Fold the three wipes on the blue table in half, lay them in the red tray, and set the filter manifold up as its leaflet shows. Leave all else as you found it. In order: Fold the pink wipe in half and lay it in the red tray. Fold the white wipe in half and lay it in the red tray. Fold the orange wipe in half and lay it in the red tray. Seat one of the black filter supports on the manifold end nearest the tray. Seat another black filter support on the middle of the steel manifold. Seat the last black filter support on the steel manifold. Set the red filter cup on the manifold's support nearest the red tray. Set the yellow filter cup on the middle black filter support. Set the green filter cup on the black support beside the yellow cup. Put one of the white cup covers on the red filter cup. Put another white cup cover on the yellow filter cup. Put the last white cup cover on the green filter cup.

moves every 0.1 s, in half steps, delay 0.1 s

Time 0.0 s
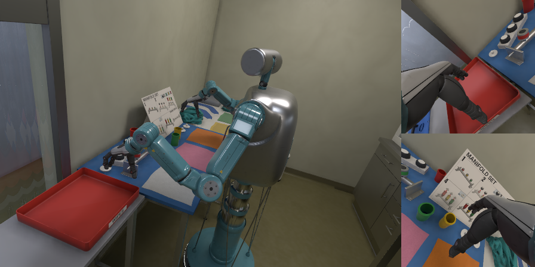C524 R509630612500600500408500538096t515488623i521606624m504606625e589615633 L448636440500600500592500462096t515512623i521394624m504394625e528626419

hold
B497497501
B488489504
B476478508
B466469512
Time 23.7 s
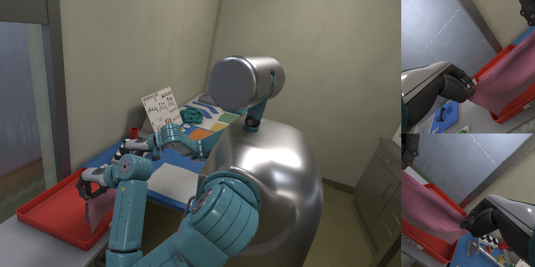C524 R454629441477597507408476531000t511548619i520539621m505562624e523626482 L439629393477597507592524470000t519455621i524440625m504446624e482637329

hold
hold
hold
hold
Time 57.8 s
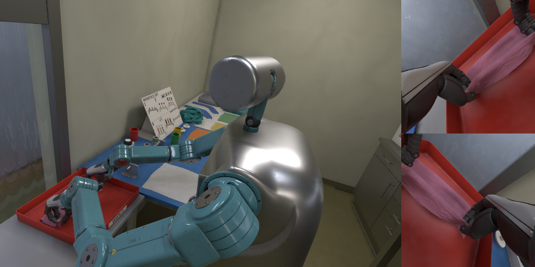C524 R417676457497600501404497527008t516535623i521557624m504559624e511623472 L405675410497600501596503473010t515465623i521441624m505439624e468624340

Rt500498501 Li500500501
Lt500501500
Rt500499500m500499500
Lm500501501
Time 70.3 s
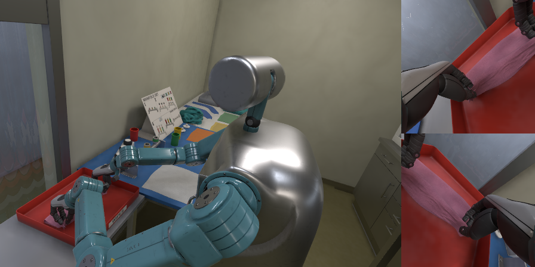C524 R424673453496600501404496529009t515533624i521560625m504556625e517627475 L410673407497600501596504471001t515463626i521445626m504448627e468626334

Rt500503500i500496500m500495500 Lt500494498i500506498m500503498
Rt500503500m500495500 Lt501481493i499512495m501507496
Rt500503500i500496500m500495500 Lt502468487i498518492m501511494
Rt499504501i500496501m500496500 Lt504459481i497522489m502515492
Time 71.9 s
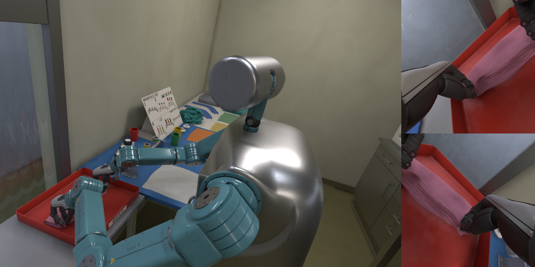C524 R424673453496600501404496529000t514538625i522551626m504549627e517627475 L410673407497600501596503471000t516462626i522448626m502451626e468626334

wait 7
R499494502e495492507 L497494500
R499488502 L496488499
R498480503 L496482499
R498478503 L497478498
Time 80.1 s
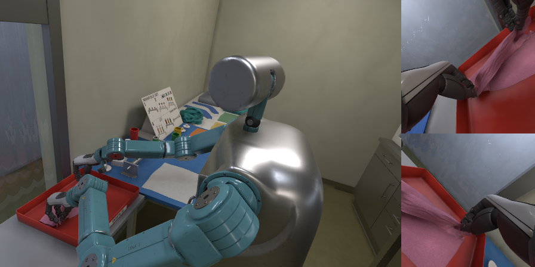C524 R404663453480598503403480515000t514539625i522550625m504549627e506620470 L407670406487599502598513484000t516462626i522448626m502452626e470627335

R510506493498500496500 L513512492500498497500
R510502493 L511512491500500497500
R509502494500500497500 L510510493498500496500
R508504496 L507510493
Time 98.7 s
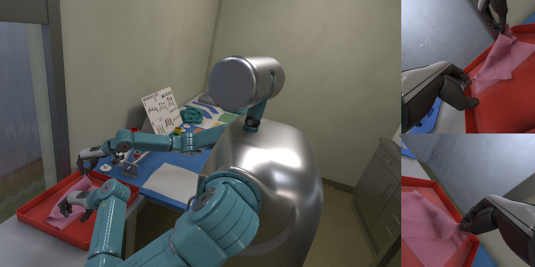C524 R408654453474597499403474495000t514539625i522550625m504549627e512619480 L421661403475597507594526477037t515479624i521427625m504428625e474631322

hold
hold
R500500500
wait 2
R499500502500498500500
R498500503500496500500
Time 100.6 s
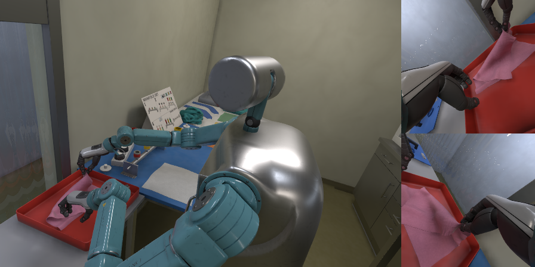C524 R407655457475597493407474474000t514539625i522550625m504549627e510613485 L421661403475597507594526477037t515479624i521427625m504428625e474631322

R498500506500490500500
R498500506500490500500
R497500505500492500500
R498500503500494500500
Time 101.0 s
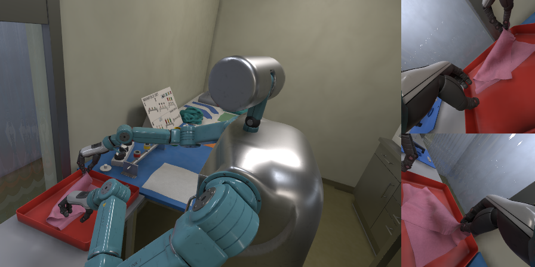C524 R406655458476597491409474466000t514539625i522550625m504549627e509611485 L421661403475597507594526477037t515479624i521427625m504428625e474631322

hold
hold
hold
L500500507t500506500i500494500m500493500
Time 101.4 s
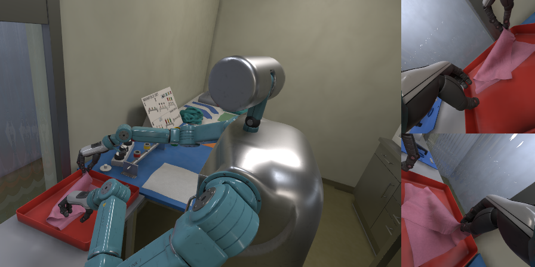C524 R406655458476597491410474465000t514539625i522550625m504549627e509611485 L421661403475597507594526477037t515479624i521427625m504428625e474631322

L497500515498500499500t500510500i500490500m500489500
L495500524498502499500
L494502525500502497500
L495502528500504497500
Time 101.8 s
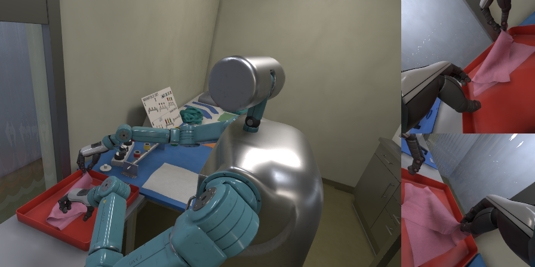C524 R406655458476597491410474465000t514539625i522550625m504549627e509611485 L421661407476597506594525476056t515489624i521418625m504417625e473630327

L494502530
L494504533500504497500
L493506534
L493506534500504497500
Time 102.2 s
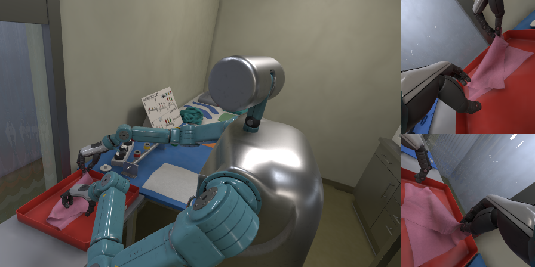C524 R406655458476597491410474465000t514539625i522550625m504549627e509611485 L419662413478597506594523473057t515489624i521417625m504417625e472629333

L493506534500504497500
L491508530498504496500
L491510530498504496500
L491510530501504496500e491486526
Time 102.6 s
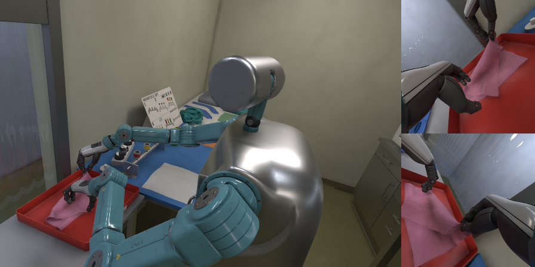C524 R406655458476597491410474465000t514539625i522550625m504549627e509611485 L418664421482598505593519470057t515489624i521417625m504417625e471628340

L490510527501504496500
L491510526
L491512523498502499500
L493516520
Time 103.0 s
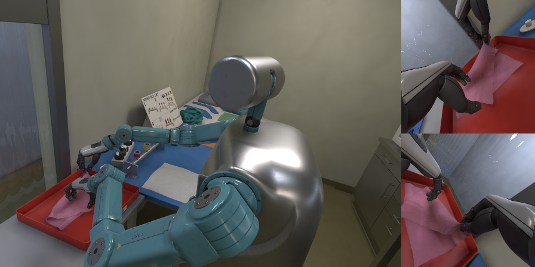C524 R406655458476597491410474465000t514539625i522550625m504549627e509611485 L416666426483598505593518468057t515489624i521417625m504417625e470625345

L493520517
L494520515
L493520513
L495518511
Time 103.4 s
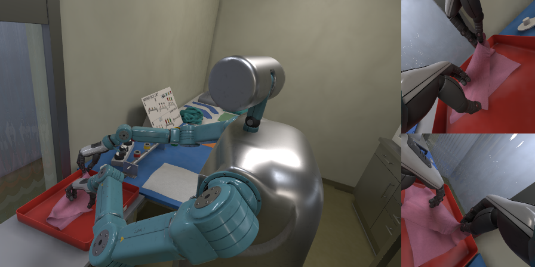C524 R406655458476597491410474465000t514539625i522550625m504549627e509611485 L415670429483598505593517468057t515489624i521417625m504417625e471625349

L494514508
hold
L499502502
hold
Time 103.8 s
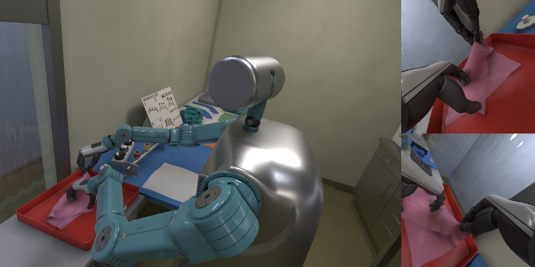C524 R406655458476597491410474465000t514539625i522550625m504549627e509611485 L414672430483598505593518468057t515489624i521417625m504417625e472624351

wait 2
L501504498
L501508498
L500512500
L500510500
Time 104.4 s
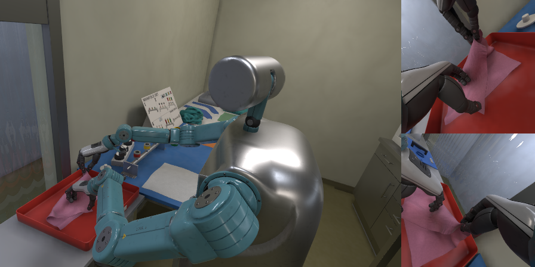C524 R406655458476597491410474465000t514539625i522550625m504549627e509611485 L414674430483598505593518468057t515489624i521417625m504417625e472625351

L500506500
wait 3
Lt501501500
hold
L501502498t501501501
R501500498 L505502493
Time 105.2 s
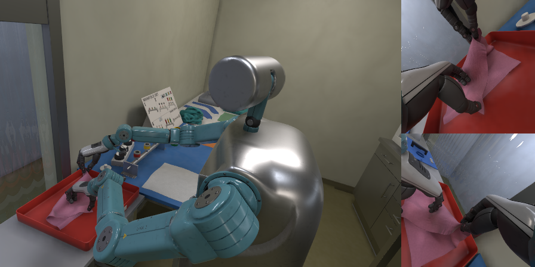C524 R406655458476597491410474465000t514539625i522550625m504549627e509611485 L414674430483598505593517468057t515489624i521417625m504417625e472625351

R502502497 L509502491
R503502495 L511504488t500502500
R505502493 L515504486
R505502493 L517504483
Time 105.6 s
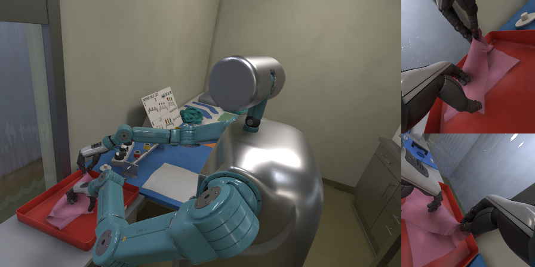C524 R407655457476597491410474465000t514539625i522550625m504549627e510612485 L416674428483598505593518468057t516489625i521417625m504417625e473626348

R505502493 L517504483t500503500
R505502493 L517504483
R506502492 L516504482500500500500
R506502492 L516504482
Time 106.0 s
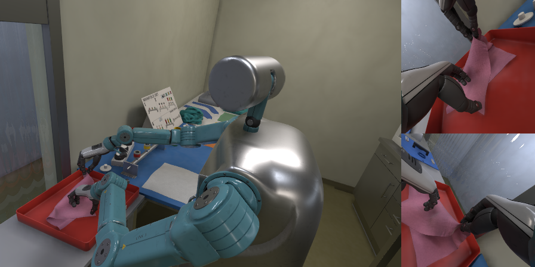C524 R408655456476597491410474465000t514539625i522550625m504549627e511613485 L419674425483598506593518468057t516489625i521417625m504417625e474629344

R505502493 L517504483t499503500
R505502493 L516504484
R505502493 L512504487
R503502495 L511504488
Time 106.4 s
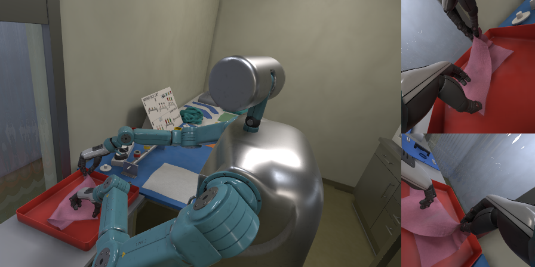C524 R409656454476597491410474465000t514539625i522550625m504549627e511613485 L422674422483598506593518468058t515490625i521417625m504417625e475631340

Le498500489
L503504495
R500500500
L501504498
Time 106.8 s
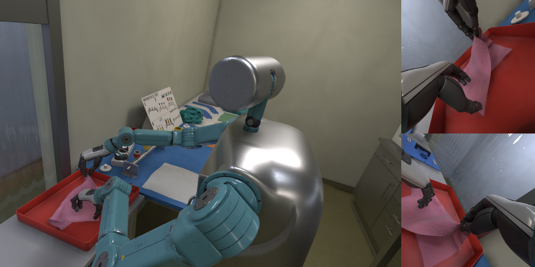C524 R409656454476597491410474465000t514539625i522550625m504549627e512613485 L423674420484598506593517468058t515490625i521417625m504417625e474631339

hold
hold
R501504498 L500504500498500496500t499502499
R501506498 L500506500497500490500
R502508497 L497506500497500488500
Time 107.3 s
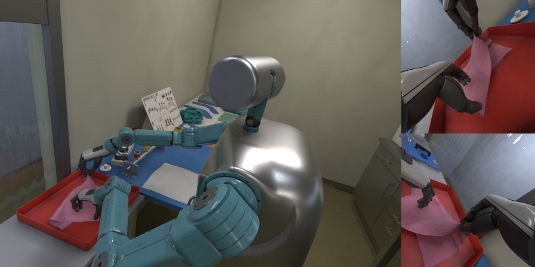C524 R409657454476597491410474465000t514539625i522550625m504549627e512614485 L423674420487599504594514468059t515491624i521417625m504417625e474630339

R502508497 L497506500495500487500
R502510497 L497506500495500487500t500501500
R501508498 L497504500497500488500
R501504498
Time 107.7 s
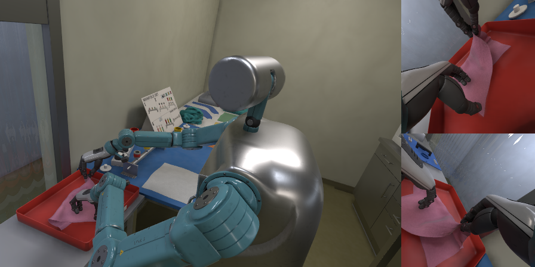C524 R410658453476597491410474465000t514539625i522550625m504549627e512615485 L423675420497600501595504468059t515491624i521417625m504417625e472628342

Lt500500501
Lt500499501
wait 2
L497502500t501495500i500506500m500505500
L494502501
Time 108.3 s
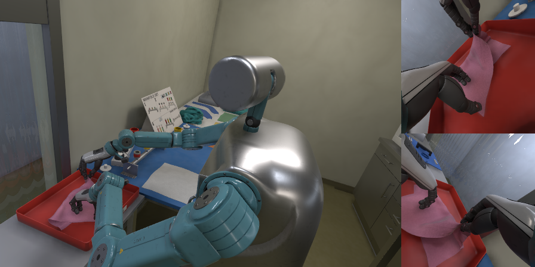C524 R410658453476597491410474465000t514539625i522550625m504549627e512615485 L423675420497600501595503468059t514491625i521417625m504417625e472628342

L493502503m500505500
L493502503t500496500i500504500m500505500
L493502503t500496500i500504500m500505500
Lt500496500m500505500
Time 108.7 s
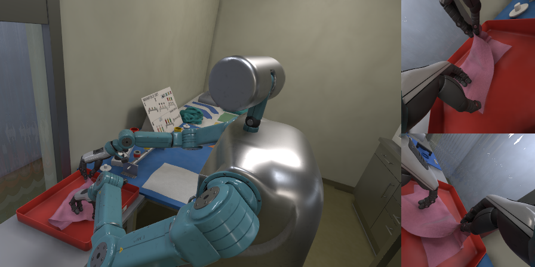C524 R410658453476597491410474465000t514539625i522550625m504549627e512615485 L422675421498600501595503468047t515486625i521425625m504424625e472627343

L494502501t500495500i500504500m500505500
L493502503t500495500i500504500m500505500
L493502503t500495500m500505500
L494502501t500495500i500503500m500505500
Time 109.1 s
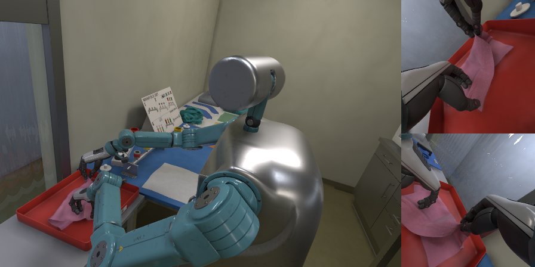C524 R410658453476597491410474465000t514539625i522550625m504549627e512615485 L421675421497600501595503468038t515482625i521429625m504430625e472627344

L494502501t500495500i500503501m500505500
L494502501t500495500i500503501m500505500
L493502503t500495500i500504500m500505500
L493502503t500494500i500506500m500505500
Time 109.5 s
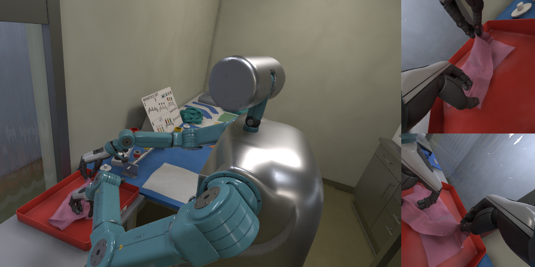C524 R410658453476597491410474465000t514539625i522550625m504549627e512615485 L420675422497600501595503468029t515478625i521432626m504436625e471626344

L494502501t500494500i500506500m500505500
L494502501t501494500i500505500m500505500
L493502503t500494500i500506500m500505500
Lt500494500i500506500m500505500
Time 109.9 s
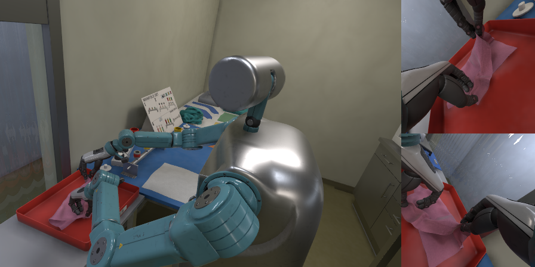C524 R410658453476597491410474465000t514539625i522550625m504549627e512615485 L418675422497600501595503468016t515471625i521439626m504441625e471626345

Lt500494500i500506500m500505500
L499502502t500494500i500507500m500505500
Lt500494500i500507500m500505500
L500502500t500493500i500507499m500505500
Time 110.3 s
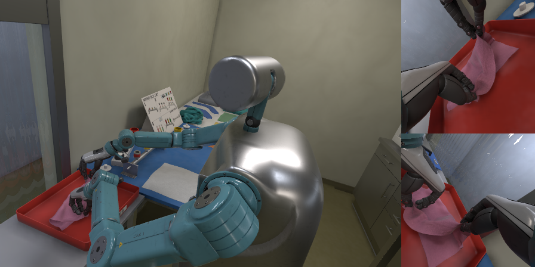C524 R410658453476597491410474465000t514539625i522550625m504549627e512615485 L418675422497600501595503468004t515465625i521446626m504447626e471626346

Lt500493499i500507498m500505500
Lt500491499m500505499
Lt501490497i499506498m500503498
Lt502477492i498514494m501507496
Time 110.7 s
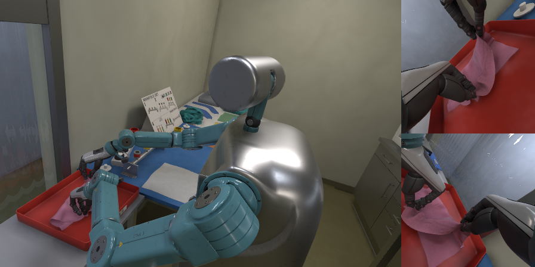C524 R410658453476597491410474465000t514539625i522550625m504549627e512615485 L418675422497600501595503468000t515463626i522450626m504451626e471626346

Lt504466484i497522489m501511493
Lt504464482i497524488m501512493
hold
hold
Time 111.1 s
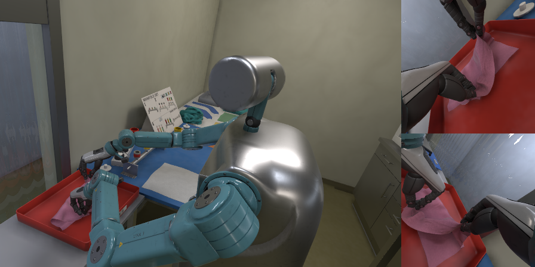C524 R410658453476597491410474465000t514539625i522550625m504549627e512615485 L418675422497600501595503468000t515461625i521451625m505451625e471626345

L498496499500502500500
L495490497
L493482495500504503500
L492476494500506503500
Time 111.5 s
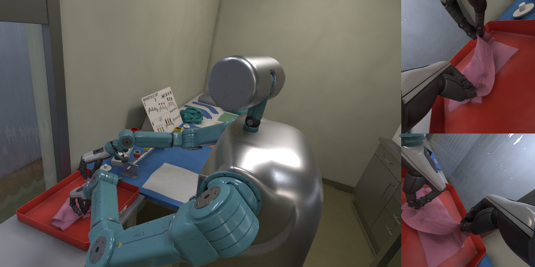C524 R410658453476597491410474465000t514539625i522550625m504549627e512615485 L417674422497600501594503467000t515461625i521451625m504452625e470625344

L490474493500506503500
L489474495500506503500
L491476496502506504500
L492476494502506501500
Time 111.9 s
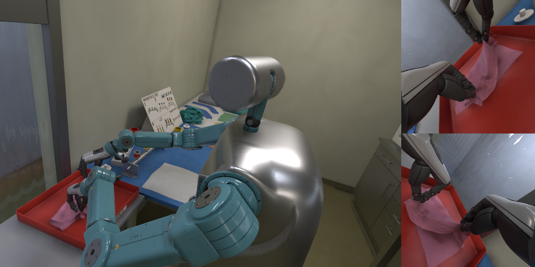C524 R410658453476597491410474465000t514539625i522550625m504549627e512615485 L415668420494600502592506462000t515461625i521451625m504452625e468624342

L492480494502504501500
L493484495
L497492498500502500500
L498496499500502500500
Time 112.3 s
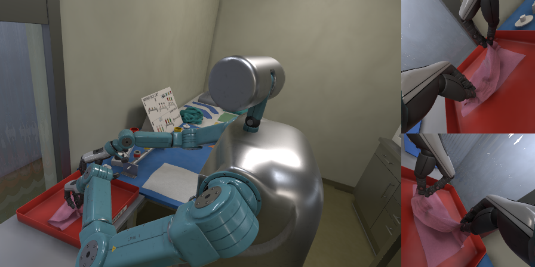C524 R410658453476597491410474465000t514539625i522550625m504549627e512615485 L414665420494600503591507460000t515461625i521451625m504452625e467623340

L500500500
hold
hold
hold
R499500502500502500500 L498496499
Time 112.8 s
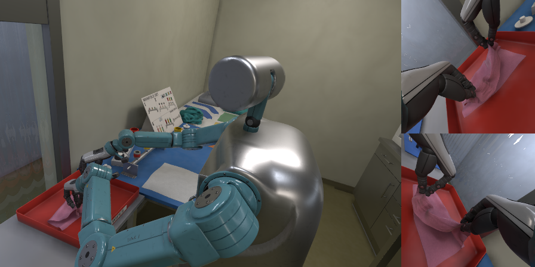C524 R410658453476597491410474465000t514539625i522550625m504549627e512615485 L414664420494600503591507459000t515461625i521451625m504452625e467623340

R499498502500504500500 L494492498500502503500
R499496502500506500500 L491488496500504503500e489490492
R498494503500506500500 L491486496502504501500
R497494505500506500500 L490484497502504501500
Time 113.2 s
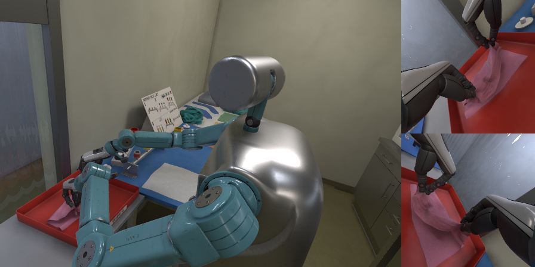C524 R410658454476597492409474469000t514539625i522550625m504549627e512615485 L412662419493600504590508458000t515461625i521451625m504452625e465622339

R497492505500506500500 L490484497502506501500
R498492503500508500500 L488482496500506503500
R496492502500510500500 L486482495500506503500
R495494504500510500500 L485482497502506501500
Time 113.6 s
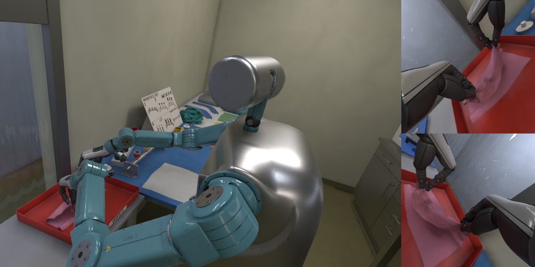C524 R409656454475597493407474474000t514539625i522550625m504549627e512615485 L410659418491600505588510454000t515461625i521451625m504452625e464620337

R495492507500510500500 L484482498502506501500
R495492507500510500500 L482482497500506503500
R494492505500510500500 L482484497500508503500
R493492507500510500500 L480484498502508504500
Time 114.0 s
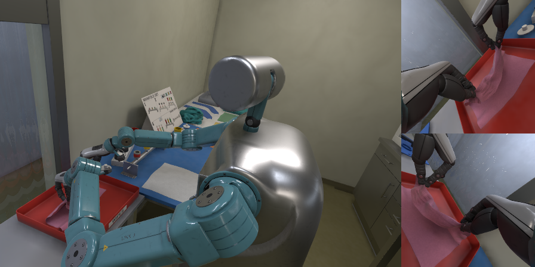C524 R408654456475597495405474481000t514539625i522550625m504549627e512615484 L406655418490599506586511450000t514461625i521451625m504452625e462618336

R491492506500512500500 L478484499503508502500
R491492506500512500500 L478486499502508504500
R492492504500512500500 L478488499502508504500
R491492506502512501500 L476490500502508504500
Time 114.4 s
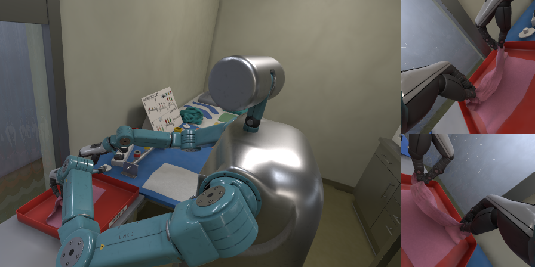C524 R406653457475597497404474489000t514539625i522550625m504549627e511615482 L402652418488599508582514445000t514461625i521451625m504452625e460616335

R491492506502512501500e492496497 L472490502503508502500
R491494506500512500500 L470492504503508502500
R488494506500512500500 L468494504502508504500
R487492505500512500500 L468492504502508504500
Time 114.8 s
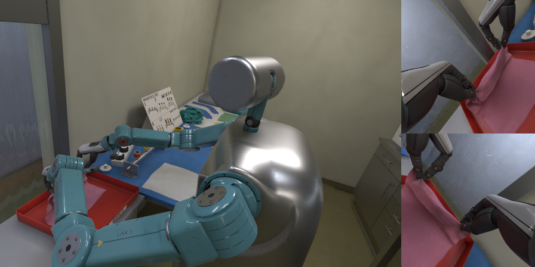C524 R404651458474597499403474497000t514539625i522550625m504549627e509615481 L395650418487599510579517441000t514461625i521451625m504452625e458613336

R485492507500514500500 L467494506504506505500
R485492507500514503500 L467494506504506505500
R485494507500512503500 L467494506502508504500
R485496507500512500500 L469494505503508502500
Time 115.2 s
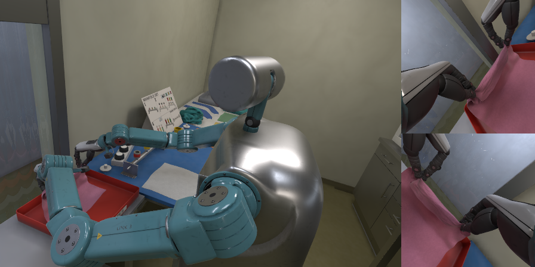C524 R401650460473596502404473507000t514539625i522550625m504549627e507615478 L388649420484598513575520437000t514461625i521451625m504452625e457610339

R485494507500512500500 L474496506505508503500
R487494505502512501500 L478498504504508505500
R487496508502512501500 L482498502502506504500
R488496506500510500500 L486500502502504504500
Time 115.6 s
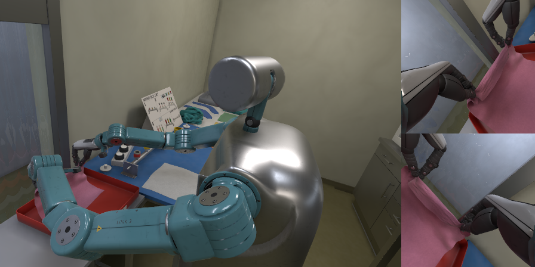C524 R397649462473596505405473516000t514539625i522550625m504549627e504614475 L383648421483597516570524433000t514461625i521451625m504452625e456607342

R489498505499510502500 L490506503
R490500503500510503500 L492510504503502502500
R492504504 L493516503503500502500
R493508503502504501500 L494520501
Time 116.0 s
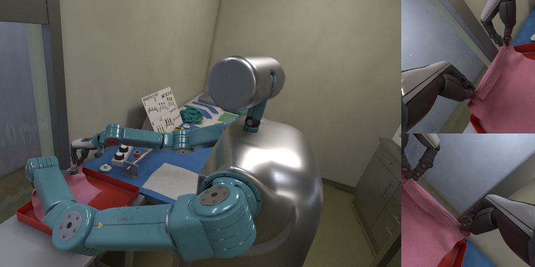C524 R395649462473596506406472521000t514539625i522550625m504549627e502613473 L381651421481596518570526433000t514461625i521451625m504452625e456607344

R495514504500502503500 L494524501500500503500
R496522502 L494524501
R496526502500500503500 L496524502502500501500
R497526500 L497522500503500502500
